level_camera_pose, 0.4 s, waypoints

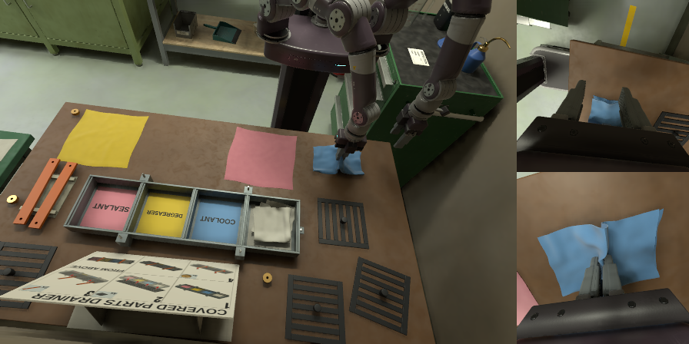R 375 777 571, 0 100 -1, 99 0 -12, 8. L 557 687 598, 0 100 0, -9 0 -100, 54. Base. Camera 812, 7 85 53, 100 -8 0
R594694393500600499599500488008 L639672399500600500491500400054 B500500500

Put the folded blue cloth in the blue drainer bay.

R594691393500600499599499488008
